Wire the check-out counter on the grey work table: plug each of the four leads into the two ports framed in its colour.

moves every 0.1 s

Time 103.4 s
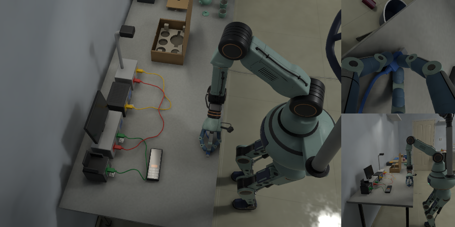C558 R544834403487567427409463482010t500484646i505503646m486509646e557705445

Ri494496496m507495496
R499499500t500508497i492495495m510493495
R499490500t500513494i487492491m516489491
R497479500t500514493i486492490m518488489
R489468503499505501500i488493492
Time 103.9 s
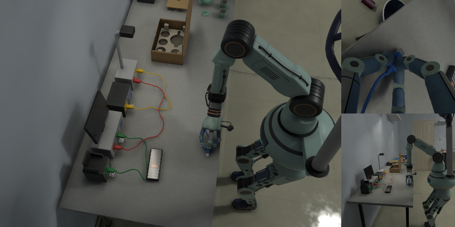C558 R543829404487567427409463482006t500485646i502501643m487509646e559701444

R480462507498511501500t500512494i492496495m515489491
R471464510497518501500i493496495m514489491
R466469511497523501500
R463473511497525501500t500513493i491495494m516487489
R460475512496525502500t500514492m517487488
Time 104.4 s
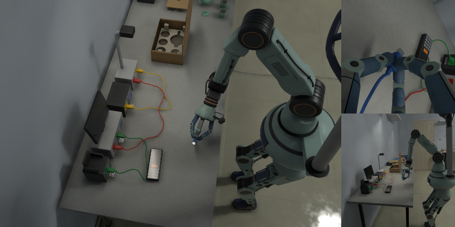C558 R527811409462564433409461516006t500485646i502501643m487509646e571687441

R459480512497525503500
R457485513497525503500m517486489
R455491513497526503500
R454499514498526503500
R455508513499526504500m516485488
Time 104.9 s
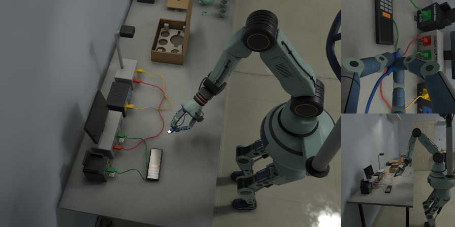C558 R502804416432558455428460557006t500485646i501501643m487509646e571686436

R456515512499526504500
R457521512499526504500
R457524511500526504500i492496495
R458525511500526504500
R459524510500525504500
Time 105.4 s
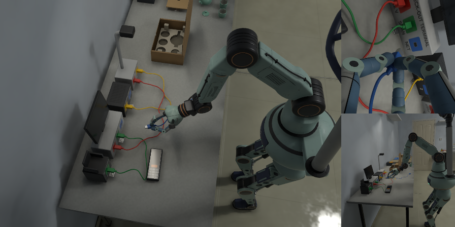C558 R478814424415551491465458584006t500485646i501501643m487508646e558699428

R458522509501522503500
R459518508501518502500m516484488
R466513506501512502500
R475508504501505501500i493497496
R487504502
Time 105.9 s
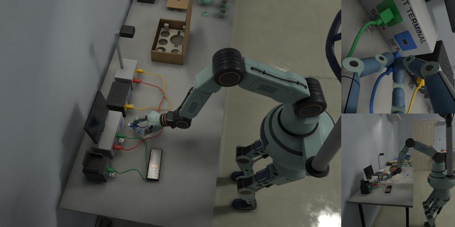C558 R459822429413548514491456589006t500485646i501501643m487508646e549712421

R496502501t500513493i496499498m513485489
Rt500511494i499501500m511486491
hold
hold
Ri499500500
hold
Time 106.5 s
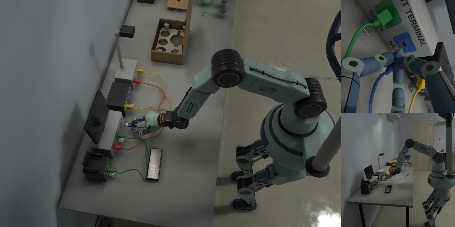C558 R458822429413548515491456589007t500484646i502501644m486508646e548713421

hold
R500501499
hold
R500500500
hold
R498500501500501500500
R494501502500502499500
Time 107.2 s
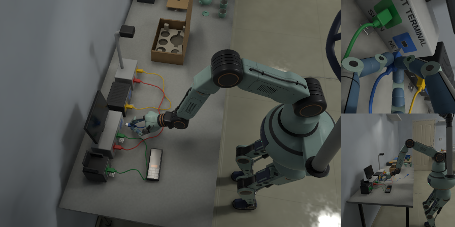C558 R457823429414548516492456589007t500484646i502501644m486508646e548713421

R491501502499502498500
R491500501
R492500501500501499500
R493500501
R495501501
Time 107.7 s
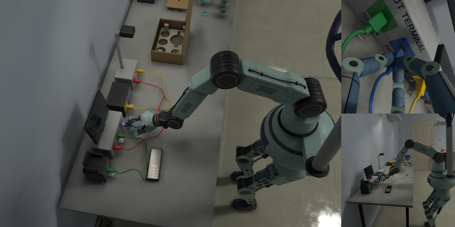C558 R453823430415550517492457590007t500484646i502501644m486508646e547715421

R495500501
R495500501
R495500502
R494500502500499500500
R494500502t499514493i498498499m513486490
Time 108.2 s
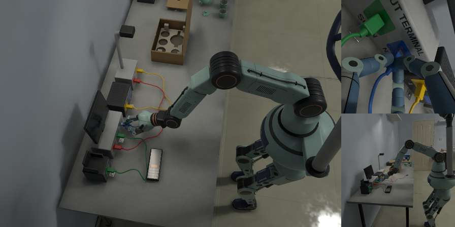C558 R451823430415550516492457590007t500484645i502501644m486508646e547716421

R494500502500499500500t499515493i496497498m515485489
R494500502500499500500t499516492i495496497m517483487
R494500502t499516492i495497497
Rt499516492m516484487
Rt499516492
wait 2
R497501501t500508497i498499499m509491495
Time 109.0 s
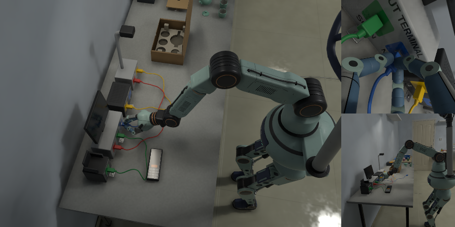C558 R450823431415551515490457590006t500484645i502501644m486507646e547716422

R498501501t500500501i499500500m501500500
R498500501t500498500i502501500m498501500
R499500501t500497499i504502500m497502499
R503501500m498501499
R508503499
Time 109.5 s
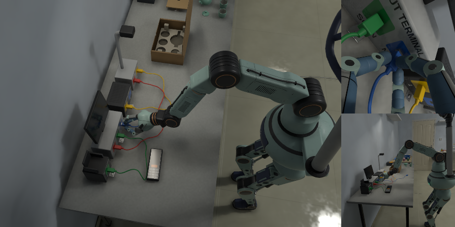C558 R451823431415550515491457590013t500480645i505502644m483509645e547716422

R511503498t500499500m501499500
R511504498500499500500
Rt500501500
R502501499t500503500i499500500
hold
hold
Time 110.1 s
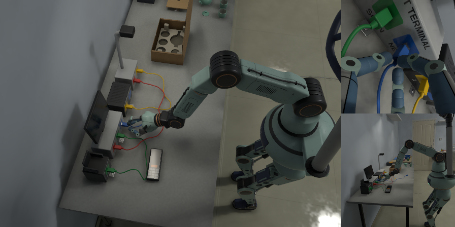C558 R455824430415550515490457590012t500483645i506504644m485508645e547715422

R499501501t500502501i504502502m502499501
R498502502
R499502502t500502501m503499501
Rt500504500m504498500
Rt500504500m504498500
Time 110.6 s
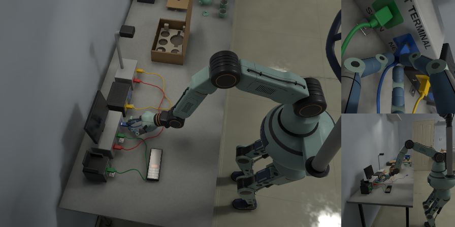C558 R454825430415550515490457590010t500486646i510505646m488507646e547716422

Rt500505500m504498500
Rt500505500m504498500
Rt500505500m504498500
Rt500506499m504497500
Rt500507499m501499499
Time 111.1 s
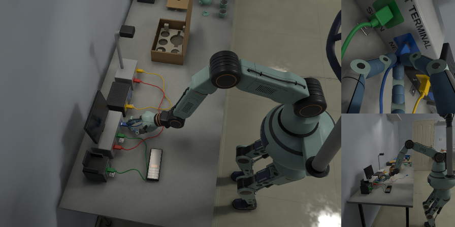C558 R455825430415551515490457590006t500489648i510506646m491505648e547716422

R496499500t500505497i497498498m505497497
R494497500t500508496i492495496m509494495
R491496501500500501500
R488496501
R486497501
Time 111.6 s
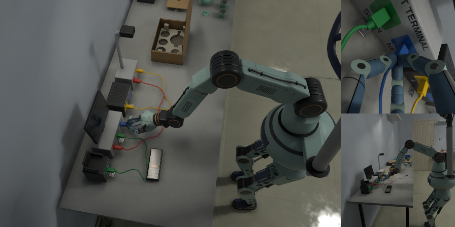C558 R453824430415551515490457590004t500489648i507504645m490504647e547716422

R486498501
R487498501
R487499502
R487499502
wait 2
R490499501t500508496i497499498m510497495
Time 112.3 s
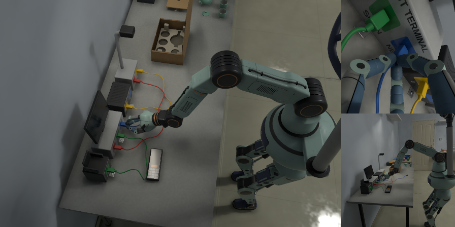C558 R453824430416552515489457590004t500488648i507503645m489503647e547716422

R494499501t500502497i502502500m503501497
R496499500t500495499i508506502m496505499
R499498500t500496499i507505502m497505500
R508493499t500489500i512507502m491509501
R519489499500501500500t500489500m492506501
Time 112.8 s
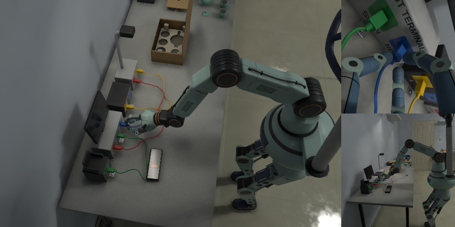C558 R454823430415550515490457590018t500483647i514508646m485508647e548714422

R530483503500506500500t500493500i506503500m495503500
R537479508500512499500t500499500
R536478513500519498500
R533481517499524498500
R531483519499526497500t500501500
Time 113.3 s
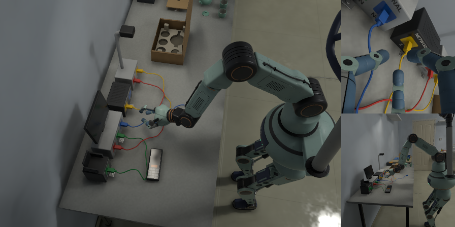C558 R474812437424553538516458589030t500477647i520511646m481512647e556701418

R531483521499527497500
R530484522499527498500
R530485523499527498500
R530487523498527497500
R531490523498527497500
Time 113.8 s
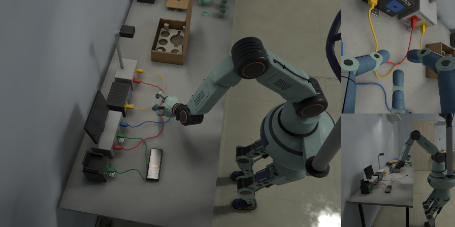C558 R489804449449557565551459576029t500477647i520511646m481512647e562693415

R531495524498527498500
R531500524498526499500
R531505524498526499500
R530509524497526499500
R529512524497527499500
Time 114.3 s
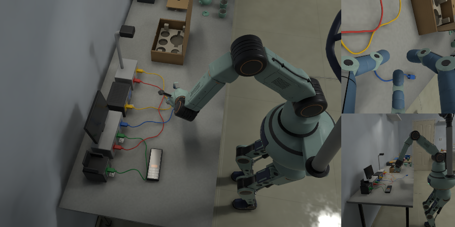C558 R509806463490562578582461542029t500477647i520511646m481512647e562693418

R529515524498527499500
R528517523498526500500
R527518523497525500500
R528519524497525500500
R527519524498525501500
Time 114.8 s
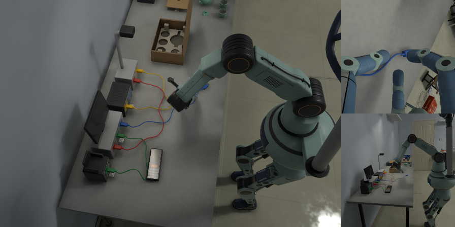C558 R525816476526565571593462500029t500477647i520511646m481512647e556701426

R527520525498523501500
R527521525498519501500
R522519522499512500500
R513515515500504500500
R506509508
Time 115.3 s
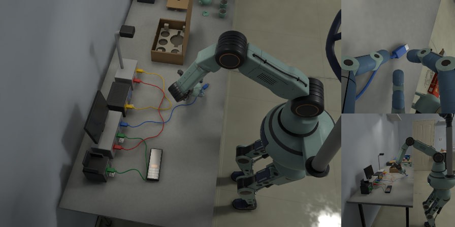C558 R536825486542567561590463479029t500477647i520511646m481512647e553708437

hold
hold
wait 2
R506505503500505500500
R512510507500511500500
R515515511500513500500
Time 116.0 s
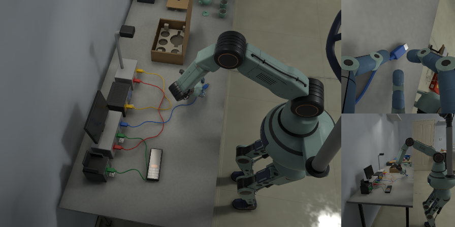C558 R539828488546567558589463472029t500477647i520511646m481512647e552710440

R516516513500512500500
R513514511500508500500
R509510508t500505500i496498500m504497500
R505506505
Rt500505500i496498500m504497500
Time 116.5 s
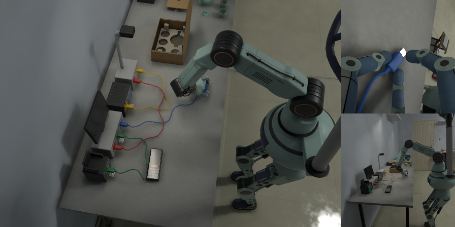C558 R545834493553567552585463462023t500481646i518510647m483510647e551716446

Rt500504500i496498500m505497500
Rt500499500i496498500m501500500
Rt500499500i496498500
Ri496497500
Ri496497500
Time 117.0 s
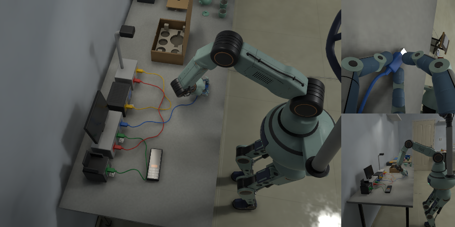C558 R545834493553567552585463462018t500483646i512507647m484510647e551716446

Ri496497500
Ri495498500
Ri495498500
Ri495497500
Rt500501500i498499499m503498499
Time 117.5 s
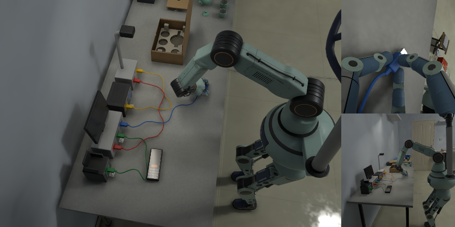C558 R545834493553567552585463462013t500483646i507504647m484510647e551716446

Rt500505498i495497496m507495496
Rt500506498i494497495m509494496
Rt500506497i494497496
R500499500t500507497i494496496m509494496
R500490500t500510495i490494493m513492492
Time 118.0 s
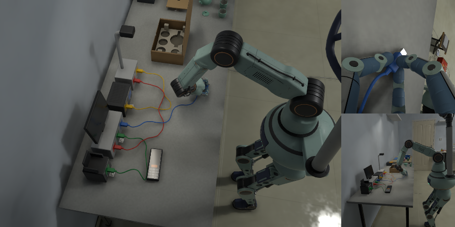C558 R545834493553567552585463462010t500484646i505503645m486509647e551716446

R498480499500499500500i491494494
R491470496501493500500i493496496m512491493
R483464493501487499500i495497497
R479468491502481498500
R477475490502477498500
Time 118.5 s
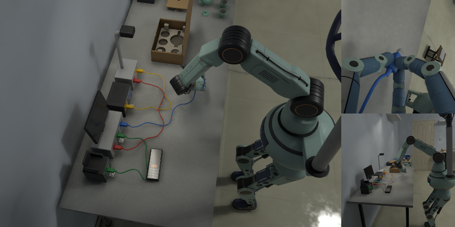C558 R540820491545566560589463474007t500484646i502501644m487509646e556704439

R477480490502475499500
R476481490502475499500t500510495m511490493
R475482490503475499500
R474484490503475500500
R474486490503475500500
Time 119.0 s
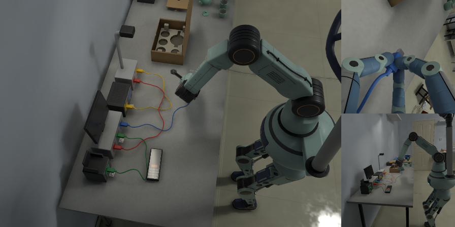C558 R526809486514562577591461515007t500484646i502501644m487509646e561695430

R474489490503475500500i496497498m511489493
R472492490502475500500
R470496490502475500500
R471500490503475501500t500512494i495496497m513487491
R471504490503474501500t500511494i496497497m512488491
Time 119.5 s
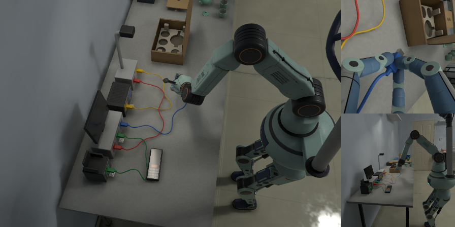C558 R508805480473557577572459556007t500484646i502501644m487509646e564691428

R471509490502474502500t500513493i494496496m514487490
R473512491501475502500t500514493i493495495m515486489
R473515491501475502500t500515492i492495495m516485488
R474516492502475502500
R474517493502474502500
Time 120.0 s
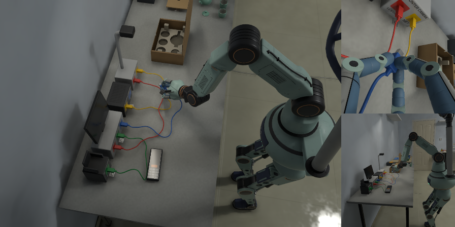C558 R492811474439553559541457581006t500484646i502501644m487508646e560696432

R473518494501474502500
R473517495500474503500
R472516496500474503500
R469515498500477503500i493496496m516484488
R466514501500480503500
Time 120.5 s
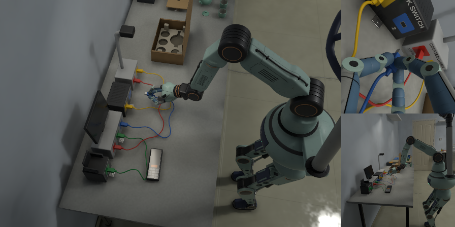C558 R477819470418550529505457590006t500484646i502501644m487508646e555707444

R470510503500487502500
R476506504500494501500
R487502503t499516492i495496496m516484488
Rt499514493i498498499m513485490
R500500501t500512494i499499499m511487491
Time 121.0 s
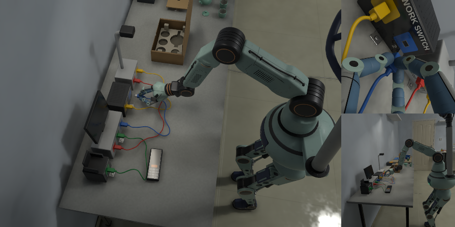C558 R465823471414548515491456590006t500484646i502501644m487508646e552713447

hold
Ri499499499
hold
R499500500
R495500501
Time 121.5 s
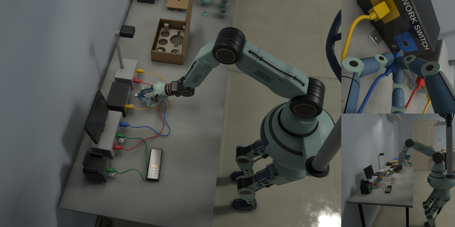C558 R465823471414548515492456590007t500484646i502501644m486508646e552713447

R492500501
R490500501
R490500502500501500500
R492501502
R494501501
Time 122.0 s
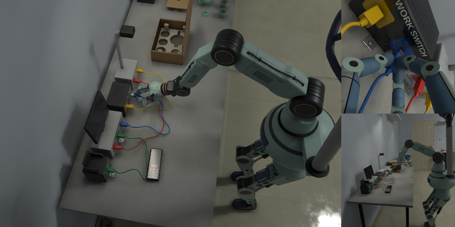C558 R460823472414548516492457590007t500484646i502501644m486508646e551715447

R495499501
R495499501
R495500501
R494500502500499499500
R494500502t499513493i498499499m512486491
